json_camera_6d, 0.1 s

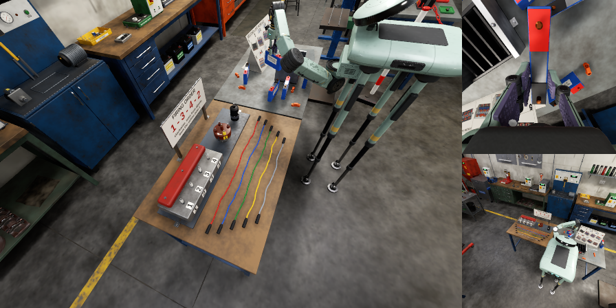R 285 -701 1314, 7 57 82, -81 51 -29, 27. Base. Camera 947, -7 -57 -82
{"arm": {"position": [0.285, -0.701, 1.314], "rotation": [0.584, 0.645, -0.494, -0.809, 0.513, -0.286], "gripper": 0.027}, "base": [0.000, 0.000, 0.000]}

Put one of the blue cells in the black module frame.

{"arm": {"position": [0.341, -0.719, 1.309], "rotation": [0.794, 0.466, -0.391, -0.604, 0.680, -0.416], "gripper": 0.017}, "base": [0.000, 0.000, 0.000]}
